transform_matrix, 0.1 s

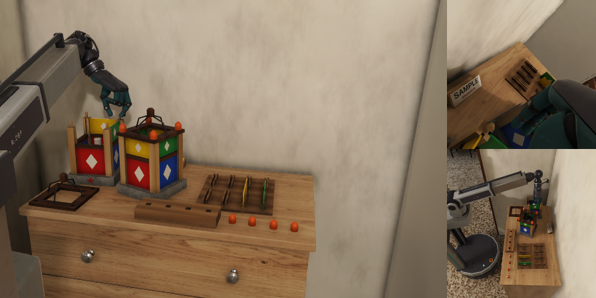R 757 -145 1162, -6 2 -100, -14 -99 -1, 24, tips 15 28 122, 24 67 123, 7 67 123, -8 31 78, -18 32 70. Base. Camera -541 -407 1492, 94 -6 -33, -5 -100 3
matrix: 0.988 -0.145 -0.063 0.757 -0.144 -0.989 0.020 -0.145 -0.065 -0.011 -0.998 1.162; gripper: 0.024; thumb: 0.015 0.028 0.122; index: 0.024 0.067 0.123; middle: 0.007 0.067 0.123; ring: -0.008 0.031 0.078; little: -0.018 0.032 0.070
base: 0.000 0.000 0.000

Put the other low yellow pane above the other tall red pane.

matrix: 0.987 -0.145 -0.063 0.759 -0.144 -0.989 0.020 -0.169 -0.065 -0.011 -0.998 1.181; middle: 0.007 0.066 0.123; little: -0.018 0.032 0.071
